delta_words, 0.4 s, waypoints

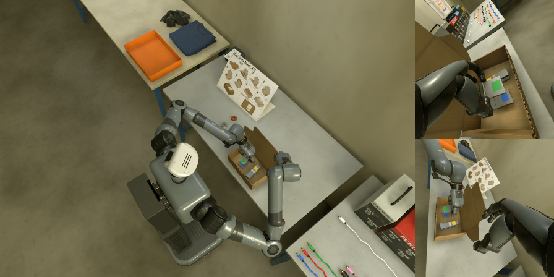R 307 1272 514, 1 100 0, 9 0 100, 62, tips 17 7 124, 27 86 125, 6 86 125, -16 86 121. L 188 1537 683, 0 100 0, -80 0 60, 23, tips 17 -19 108, 26 -72 109, 6 -45 63, -13 -42 57. Base. Camera 2438, -3 88 47, 100 3 0

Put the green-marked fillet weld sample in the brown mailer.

R right 0 open 1t500500500i500500500m500500500r500500500 L down 8 away 1 tipaway 0 close 15t502490497i499511496m500500500r500501501 B500500500
